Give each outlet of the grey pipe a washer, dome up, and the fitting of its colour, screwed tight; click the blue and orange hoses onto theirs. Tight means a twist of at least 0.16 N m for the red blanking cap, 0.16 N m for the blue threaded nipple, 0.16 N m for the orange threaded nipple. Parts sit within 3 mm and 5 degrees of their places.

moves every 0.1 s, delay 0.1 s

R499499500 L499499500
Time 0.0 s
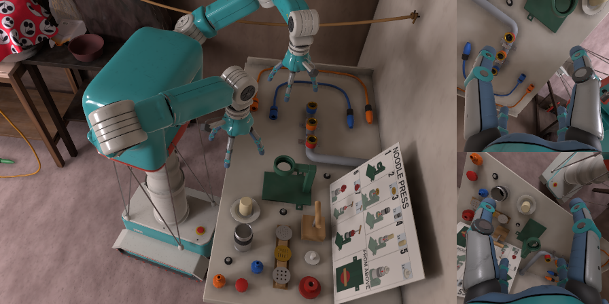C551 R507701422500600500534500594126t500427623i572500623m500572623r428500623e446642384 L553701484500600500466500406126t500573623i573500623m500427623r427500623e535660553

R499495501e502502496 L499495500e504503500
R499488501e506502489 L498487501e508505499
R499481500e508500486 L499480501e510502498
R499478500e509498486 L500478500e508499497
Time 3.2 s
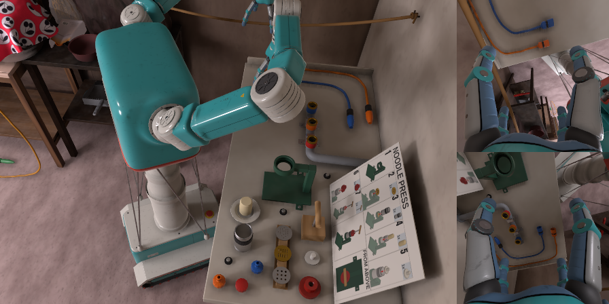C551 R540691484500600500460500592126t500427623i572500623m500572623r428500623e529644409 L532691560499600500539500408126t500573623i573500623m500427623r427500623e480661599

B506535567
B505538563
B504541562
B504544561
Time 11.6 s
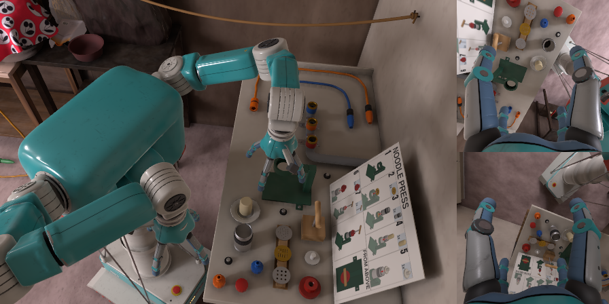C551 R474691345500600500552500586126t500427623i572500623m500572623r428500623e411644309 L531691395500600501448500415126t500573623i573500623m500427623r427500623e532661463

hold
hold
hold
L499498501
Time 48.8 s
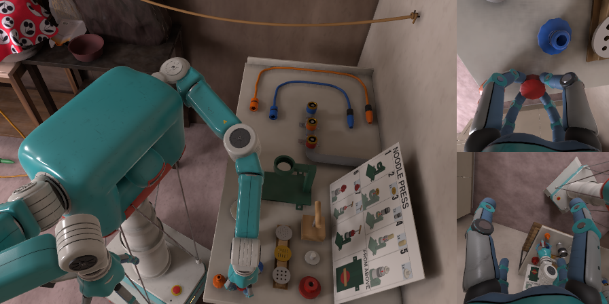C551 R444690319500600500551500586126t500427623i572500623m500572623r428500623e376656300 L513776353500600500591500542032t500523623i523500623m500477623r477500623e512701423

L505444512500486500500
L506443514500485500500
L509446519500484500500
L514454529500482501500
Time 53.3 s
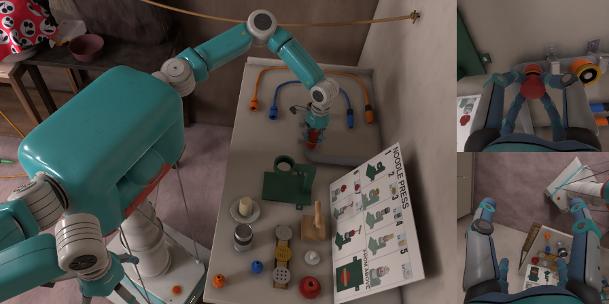C551 R444690319500600500551500586126t500427623i572500623m500572623r428500623e376656300 L580762483500600500450500587032t500523623i523500623m500477623r477500622e528680526

L499499500500528500500e501499498
L499499500500538500500
L499499500500549500500i480501491
L499499500500555500500
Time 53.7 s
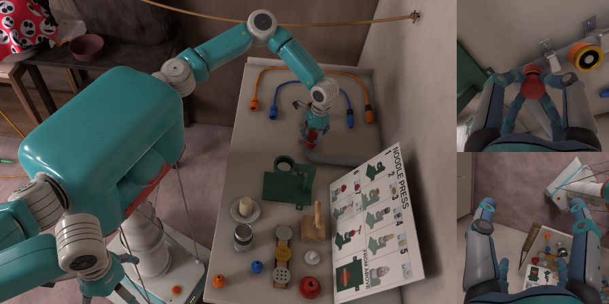C551 R444691319500600500551500586126t500427623i572500623m500572623r428500623e376656300 L580762483500600500488500599032t500523623i523500623m500477623r477500622e528679526

L499499500500558499500
L499499500500559499500
L499499500500560499500e500500500
L499499500500560500500
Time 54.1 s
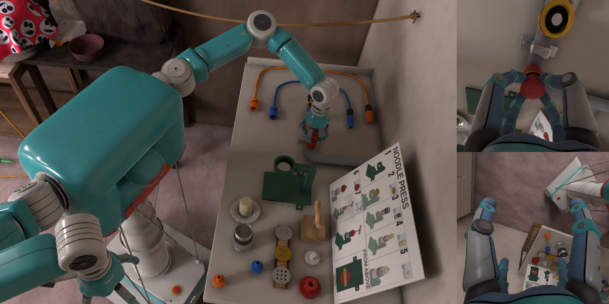C551 R444690319500600500551500586126t500427623i572500623m500572623r428500623e376656300 L580762483500600500566500575032t500523623i523500623m500477623r477500622e528681526

L499499500500560500500
L499499501500559499500
L499499501500559499500
L499499501501559499500i480501491r521501489
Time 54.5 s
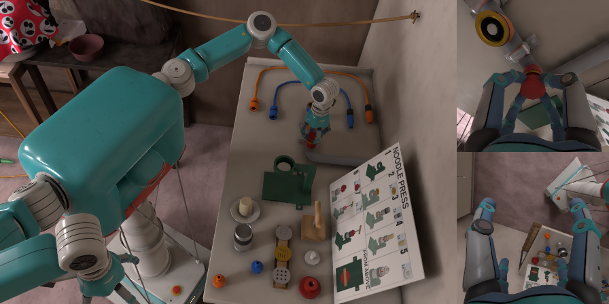C551 R444690319500600500551500586126t500427623i572500623m500572623r428500623e376656300 L580762483500600500600500496032t500523623i523500623m500477623r477500623e528681527

L500499501501559499500e501500499
L500499501500560500500
L500499501500560500500
L500499501500560499500
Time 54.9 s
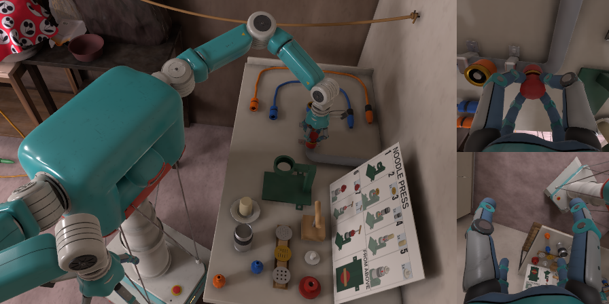C551 R444690319500600500551500586126t500427623i572500623m500572623r428500623e376656300 L580762483500600500560500420032t500523623i523500623m500477623r477500622e528682527

L500499501500559499500
L500499500500559499500
L500499500500559500500e500498499
L500499500500559500500
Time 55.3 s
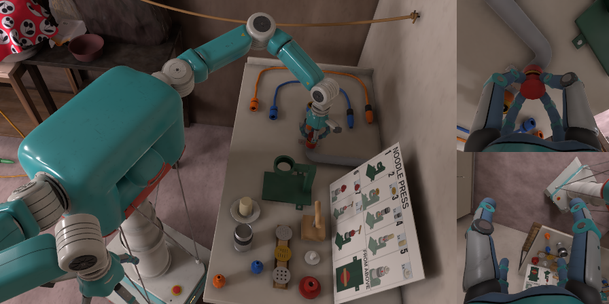C551 R444690319500600500551500586126t500427623i572500623m500572623r428500623e376656300 L580762483500600500476500403032t500523623i523500623m500477623r477500622e528684527

L500499500500559499500
L500499500500559499500
L500499500500559500500
L500499500500560500500
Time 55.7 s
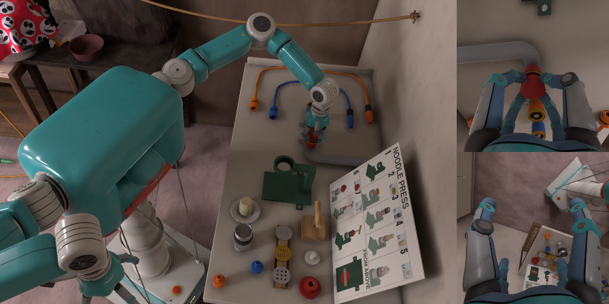C551 R444690319500600500551500586126t500427623i572500623m500572623r428500623e376656300 L580762483500600500410500457032t500523623i523500623m500477623r477500622e528684527

L500499500500560499500
L499499500500555499500e500500500
L499499500500534500500
L500499500500513500500
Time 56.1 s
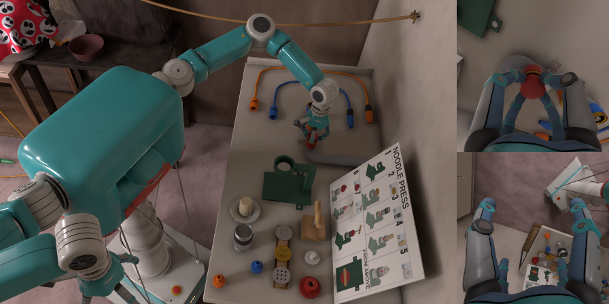C551 R444690319500600500551500586126t500427623i572500623m500572623r428500623e376656300 L580763483500600500409500541032t500522623i523500623m500477623r477500622e528684528

hold
Li480501491r520501490
Lt500489495i485501494m500516493r516501493
L500498500500499500500t500496498i495500498m500506498r506500498
L500498500500498500500t500501500i501500500m500499500r499500500
